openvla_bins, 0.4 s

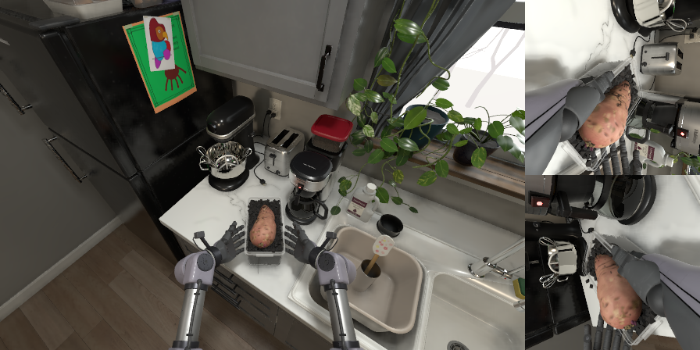R 52 195 776, -94 -31 16, 14 8 99, 30, tips 56 104 74, 30 143 97, 5 155 100, -20 148 94, -45 125 82. L -36 193 775, 94 -31 17, 15 -8 -99, 31, tips 56 -104 75, 30 -143 97, 5 -156 99, -20 -148 94, -45 -125 82. Base. Head 0 46. Camera 1793, 0 -69 -72

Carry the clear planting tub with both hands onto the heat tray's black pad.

147 118 142 128 128 128 74 128 128 128 128 128 128 128 127 129 128 125 131 128 128 128 109 119 143 128 128 128 70 128 128 128 128 128 128 128 129 129 128 130 130 128 129 128 128 128 128 128 128
